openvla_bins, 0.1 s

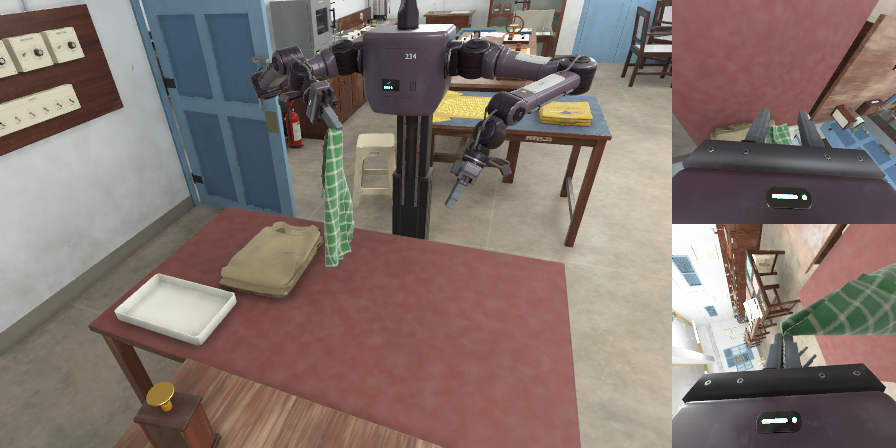R 3 -255 1053, 49 78 -38, -19 53 83, 2. L 319 -58 1115, -42 87 25, -22 18 -96, 40. Base. Camera 932, -7 -83 -55

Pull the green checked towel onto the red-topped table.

133 129 129 126 122 124 0 129 126 124 129 126 132 93 128 128 128
